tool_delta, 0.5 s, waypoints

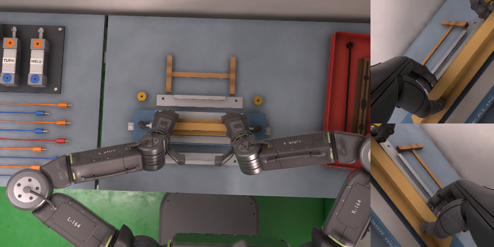R 124 1169 116, 0 100 0, -22 0 97, 17, tips 13 24 105, 20 56 106, 6 52 105, -8 33 49, -17 33 44. L -47 1171 123, 0 100 0, -30 0 -96, 18, tips 13 -22 104, 20 -54 105, 5 -51 105, -9 -35 47, -18 -35 43. Base. Camera 1240, 0 99 11, 100 0 0

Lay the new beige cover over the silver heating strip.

R500500509500500500485t501515496i499492498m500494497r500500500l500500500 L500500509500500500485t501488497i499505498m500505498r500500500l500500500 B500500500
